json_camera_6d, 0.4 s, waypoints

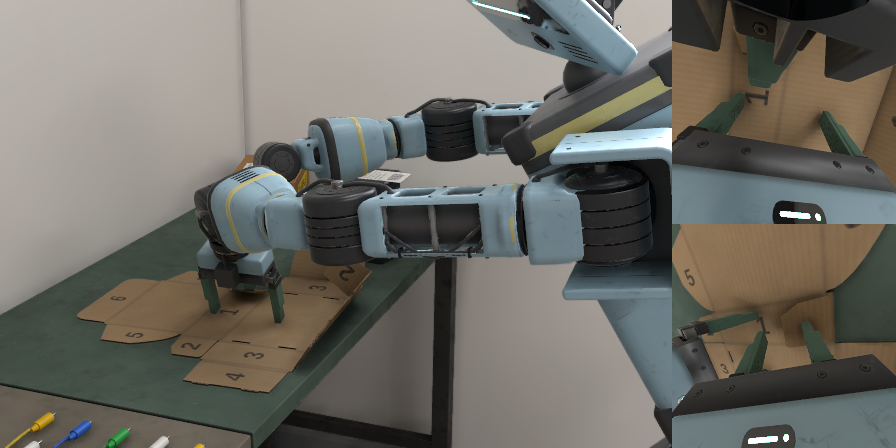R -154 98 1815, -26 96 3, 25 4 97, 50. L -146 139 1753, 12 82 56, 93 10 -35, 105. Base. Camera 680, -1 -95 -30
{"right": {"position": [-0.154, 0.098, 1.815], "rotation": [-0.931, -0.263, 0.254, 0.253, 0.038, 0.967], "gripper": 0.050}, "left": {"position": [-0.146, 0.139, 1.753], "rotation": [0.347, -0.559, 0.753, 0.931, 0.105, -0.351], "gripper": 0.105}, "base": [0.000, 0.000, 0.000]}

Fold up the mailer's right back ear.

{"right": {"position": [-0.151, 0.061, 1.811], "rotation": [-0.932, -0.261, 0.252, 0.258, 0.013, 0.966], "gripper": 0.087}, "left": {"position": [-0.143, 0.120, 1.734], "rotation": [0.357, -0.557, 0.749, 0.925, 0.103, -0.364], "gripper": 0.065}, "base": [0.000, 0.000, -0.001]}
